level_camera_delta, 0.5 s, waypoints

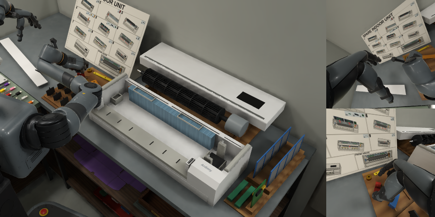R -429 1089 1428, -7 89 46, 100 5 5, 33, tips 17 13 124, 27 80 125, 6 44 75, -13 40 67. L -604 840 1369, 0 100 1, -42 1 -91, 96, tips 17 13 122, 29 -106 123, 6 -107 125, -18 -107 121. Base. Camera 1165, 0 69 72, 100 0 0

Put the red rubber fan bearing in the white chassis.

R501535499500501500499t500500500i500500500m500500500r500500499 L500500500t500500500i500500500m500500500 B500500500
